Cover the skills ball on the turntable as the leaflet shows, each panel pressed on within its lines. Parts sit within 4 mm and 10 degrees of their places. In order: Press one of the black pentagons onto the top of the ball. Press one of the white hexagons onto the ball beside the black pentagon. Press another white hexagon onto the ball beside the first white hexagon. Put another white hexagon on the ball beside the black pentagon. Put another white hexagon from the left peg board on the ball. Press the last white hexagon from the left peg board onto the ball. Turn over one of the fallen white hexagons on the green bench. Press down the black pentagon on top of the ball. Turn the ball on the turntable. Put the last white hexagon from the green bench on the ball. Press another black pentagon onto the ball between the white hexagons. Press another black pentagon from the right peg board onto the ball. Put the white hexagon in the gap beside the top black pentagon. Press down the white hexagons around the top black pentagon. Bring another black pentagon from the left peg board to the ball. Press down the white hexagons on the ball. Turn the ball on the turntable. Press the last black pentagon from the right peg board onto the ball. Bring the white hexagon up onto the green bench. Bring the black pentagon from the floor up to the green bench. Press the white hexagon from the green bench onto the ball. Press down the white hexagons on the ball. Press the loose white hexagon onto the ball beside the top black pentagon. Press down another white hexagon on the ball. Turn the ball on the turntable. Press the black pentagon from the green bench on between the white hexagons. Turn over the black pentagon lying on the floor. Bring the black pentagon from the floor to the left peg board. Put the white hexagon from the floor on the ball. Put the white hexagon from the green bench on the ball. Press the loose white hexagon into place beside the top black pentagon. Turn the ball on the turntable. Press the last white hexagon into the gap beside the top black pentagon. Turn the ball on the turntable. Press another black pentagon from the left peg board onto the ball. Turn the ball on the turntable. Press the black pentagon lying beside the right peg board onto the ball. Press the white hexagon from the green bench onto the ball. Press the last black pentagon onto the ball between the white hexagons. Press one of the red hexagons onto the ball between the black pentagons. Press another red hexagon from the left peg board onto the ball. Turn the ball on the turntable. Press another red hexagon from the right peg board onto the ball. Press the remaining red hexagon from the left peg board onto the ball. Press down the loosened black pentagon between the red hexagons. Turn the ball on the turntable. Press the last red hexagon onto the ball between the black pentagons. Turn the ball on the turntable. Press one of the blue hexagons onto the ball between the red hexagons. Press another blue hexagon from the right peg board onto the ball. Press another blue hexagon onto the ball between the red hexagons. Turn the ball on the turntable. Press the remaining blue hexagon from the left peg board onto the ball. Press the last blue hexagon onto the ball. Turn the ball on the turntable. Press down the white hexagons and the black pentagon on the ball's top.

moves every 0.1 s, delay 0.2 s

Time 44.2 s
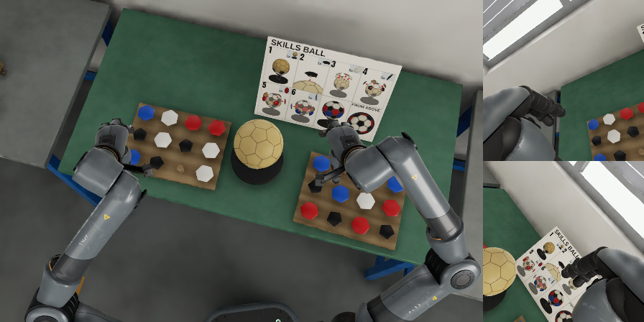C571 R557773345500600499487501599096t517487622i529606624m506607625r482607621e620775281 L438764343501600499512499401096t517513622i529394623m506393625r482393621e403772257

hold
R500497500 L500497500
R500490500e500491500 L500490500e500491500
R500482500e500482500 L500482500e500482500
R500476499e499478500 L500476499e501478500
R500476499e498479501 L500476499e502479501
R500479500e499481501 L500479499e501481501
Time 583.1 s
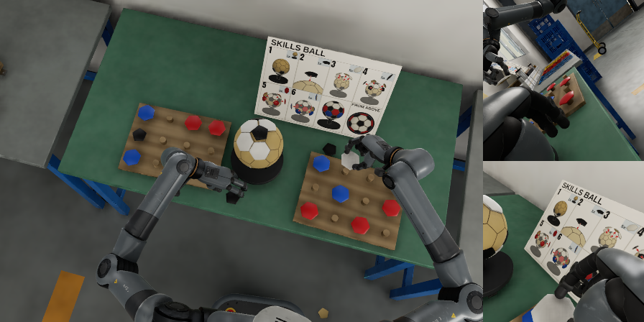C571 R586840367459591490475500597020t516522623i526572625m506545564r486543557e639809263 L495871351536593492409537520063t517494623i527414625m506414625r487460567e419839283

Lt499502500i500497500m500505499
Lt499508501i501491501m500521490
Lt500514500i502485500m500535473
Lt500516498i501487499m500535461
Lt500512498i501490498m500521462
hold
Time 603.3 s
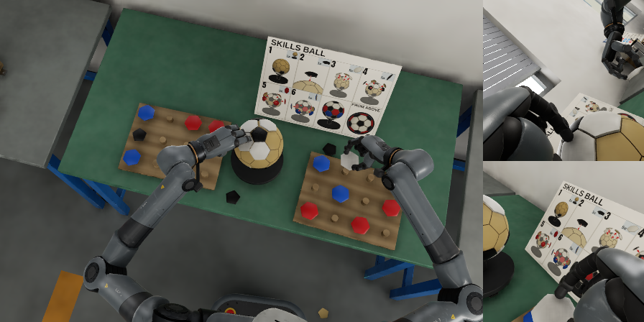C571 R585839366460591490475500597020t516522623i526572625m506545564r486543557e639809263 L503829376553575540429565472013t517475624i525435624m506456574r487459567e413833281

L504510504
L502508503i501495502
L501505502t500496500i500499501
L500503502t501492499i500506499m500500498r500500498
R500501502 L498501502t500501501i500498501m500500501r500501500
L495497502499500502500m500500501
L493493502497501502500r500500501
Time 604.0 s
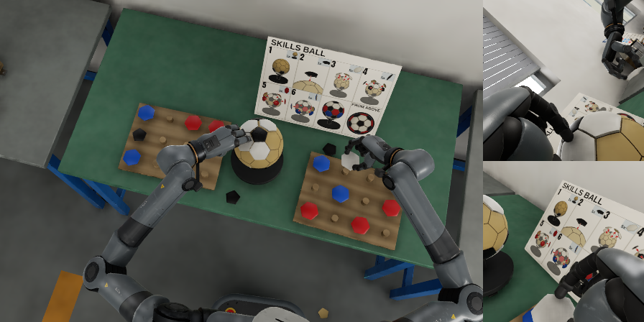C571 R586840366459591490476500597020t516522623i526572625m506545564r486543557e639809263 L503829376553575539429565472009t517472623i525435624m506456574r487459566e412833281

R499500501 L493489504494504502500
L493489508490506503500t500501500i500499500
L497489516486508505500
L501490523484510506500
L506493528482512506500
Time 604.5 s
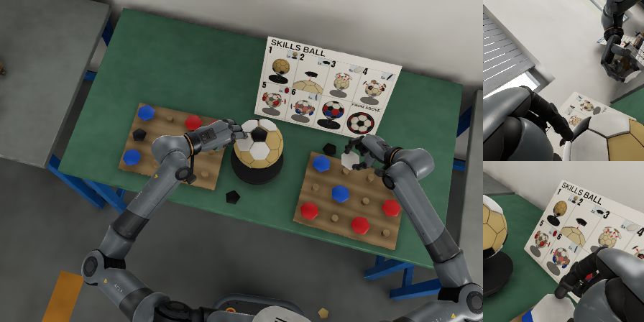C571 R586840367459591490476500597020t516522623i526572625m506545564r486543557e639809263 L500825378552580529425559470014t517475624i525432625m506456575r487460567e412828286

L510498529481512506500
R501500500 L512502524483511506500
L510505517486509505500
L507506510489507504500
L505506506492505503500
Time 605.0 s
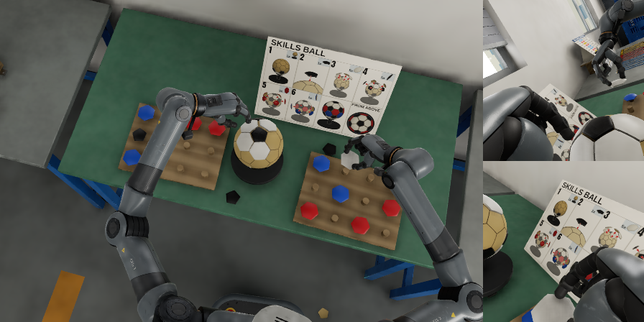C571 R585840367459591490476500597020t516522623i526572625m506545564r486543557e639809263 L504824390544589490413540472014t517475624i525432625m506456575r487460567e431814310

L504507503495503503500
L503507500497502502500
L502504500498501501500
L500501500
hold
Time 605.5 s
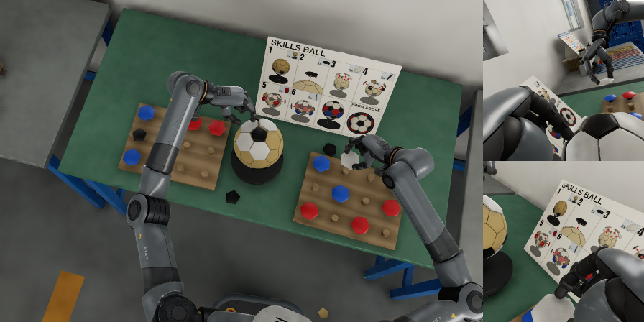C571 R586840367459591490476500597020t516522623i526572625m506545564r486543557e639809263 L507827392538589473408532476014t517475624i525432625m506456575r487460567e444808318

hold
L501502499t500499500i500502500
L503505499
L503505499499500500500
L502504499
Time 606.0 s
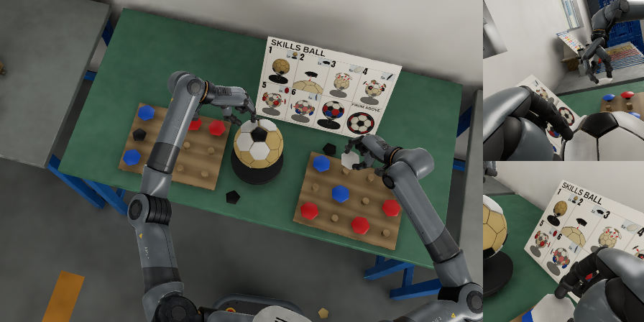C571 R586840367459591490475500597020t516522623i526572625m506545564r486543557e639809263 L507828392538589472408531476014t517475624i525432625m506456575r487460567e444808318

L502504498
L502505498
L502506497i500499500
L503507496
L504509496
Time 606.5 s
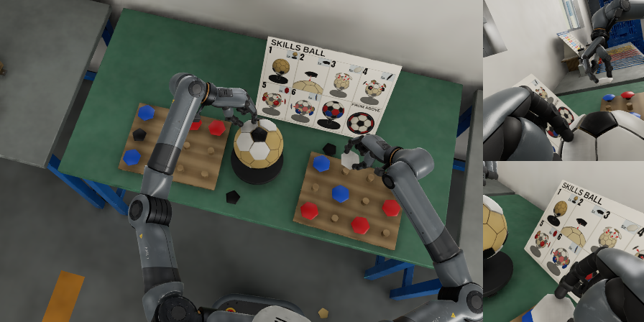C571 R585840367459591490475500597020t516522623i526572625m506545564r486543557e639809263 L508829392538588472408532475012t517474624i525434625m506456575r487460567e444808318

L504510495i500499500
L504510495499501501500
hold
hold
L502506497t500501500i500497501
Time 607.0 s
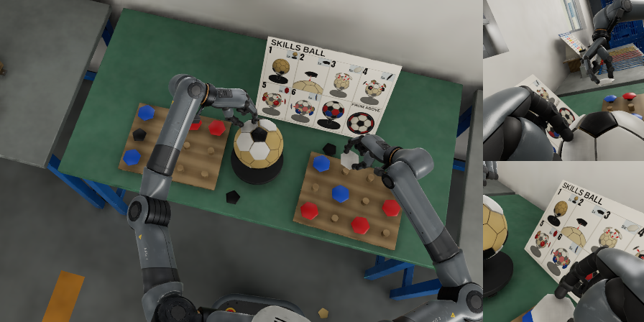C571 R585840367460591490475500597020t516522623i526572625m506545564r486543557e639809263 L508829392540588472409533474012t517474624i525434624m506456575r487460567e444809318

L501504498
L501502499
L500499501i500497502
L498495503
L496491504
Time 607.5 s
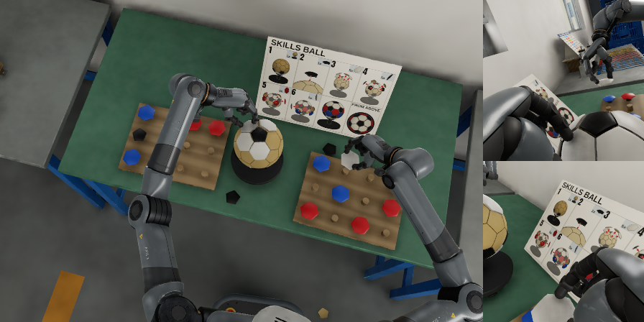C571 R586840367459591490476500597020t516522623i526572625m506545564r486543557e639809263 L508829392539588471409532475013t517475624i525433624m506456575r487460567e444809318

L496493503i500502499
hold
R499500500 L499500500
hold
R500500499 L499500501t500502500i500498500
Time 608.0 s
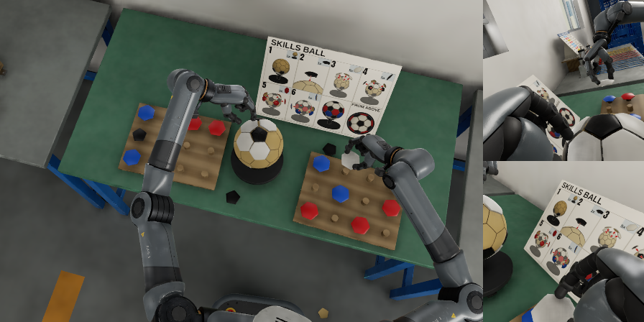C571 R586840367459591490476500597020t516522623i526572625m506545564r486543557e639809263 L507827393538588471408531475014t517475624i525432625m506456575r487460567e446806319

R499499499500501501500 L488500505499497501500
R498499499499503502500 L475501508498493502500
R495498499499506503500 L468502508497491502500
R493497499498508504500 L465503506497490502500
R491497499497510506500 L465505500497489503500e472505488
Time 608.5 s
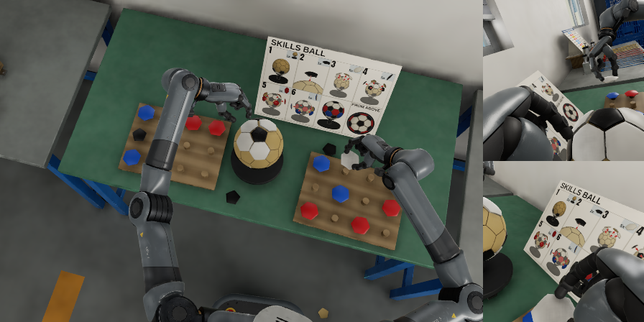C571 R585840367458590490478500597020t516522623i526572625m506545564r486543557e639809263 L502827396538588472409530470016t517477624i526431625m506456575r487460567e444805319

R489496499497512507500 L466508492496489503500e464509481
R486494499497514508500 L468513481495488503500
R482493498496515509500 L470516471496487504500
R479493498496515509500t501509499i499491498 L474521461496486504500
R478493499497515508500t501511498i499489497 L480526454495486503500
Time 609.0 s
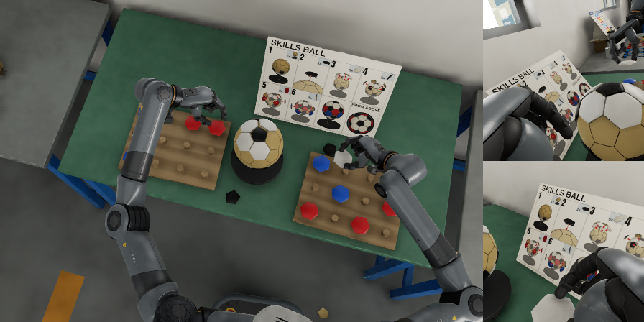C571 R579837367446584495498504600020t516522623i526572625m506545564r486543557e640810261 L483831394539588474416522450017t517477624i526431625m506456575r487460567e428810310

R477493499497515508500t501513498i499488497 L489531451494485503500
R476494499496514508500t502514497i499486496 L497535452494484504500
R475494500496514508500t503516497i499485496 L504540453494484505500e471489453
R474493501497515509500 L508539457494484504500e479486462
R472493501497516509500t503515497 L505520474496490502500e489489479
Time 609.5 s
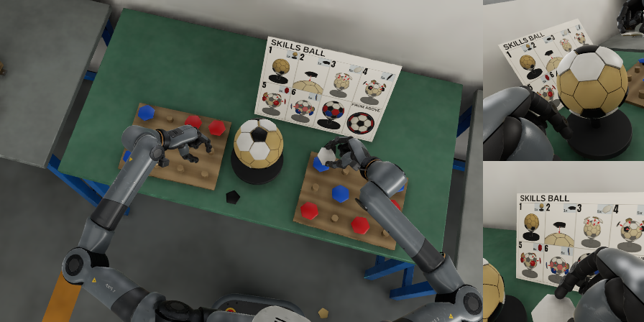C571 R566833366434575506524513596020t515522623i526571625m506545564r486543557e638814262 L473846370539589477434510426017t517477624i526431625m506456575r487460567e403814282

R470494501496516509500t502514497i499487497 L501500492498496501500e496492494
R471495503496516509500t502513497i499488497 L503500500498495501500e499496500
R471496503496516509500t502512497i499489497 L509510500497492502500
R472497503496516509500t502511498 L517523496497492502500
R474498503496516509500 L523533492497492502500
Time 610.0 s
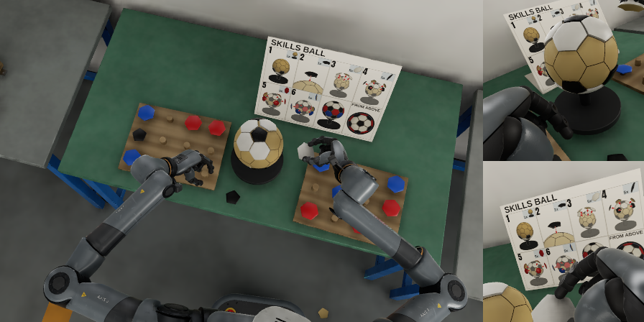C571 R551829368427564523548526584020t515522623i526571625m506545564r486543557e631822270 L476856358539589478449501414017t517477624i526431625m506456575r487460567e397809271

R478499504496515509500t502512497i499488497 L525538490497493502500
R481501505497513508500t502512498i499489498 L523537491498493502500
R484503506498510506500t502508499i499493499m500500499e484505512 L520531492499494501500
R487503505498508504500t502506499i499495499 L516524492499495501500
R490503504498505503500t502505499m500500501 L511517494
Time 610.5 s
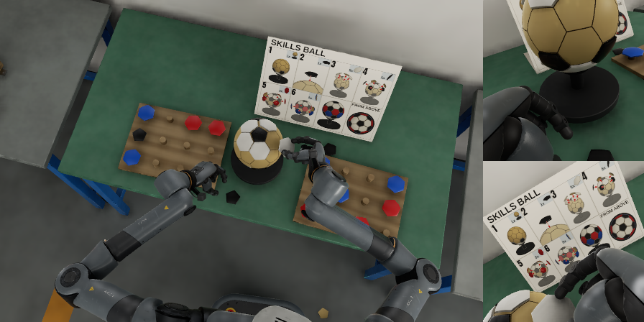C571 R538828370426554540564541565020t515522623i526571625m506545564r486543557e619829279 L487873355538590478462494408017t517477624i526431625m506456575r487460567e401819273

R493502504t502504499i500496499r500499501 L507512497
R496501502500501500500 L503506499500499500500
Rt501506499i499495499
Rt501507499i500494499
Ri500493499m500500499
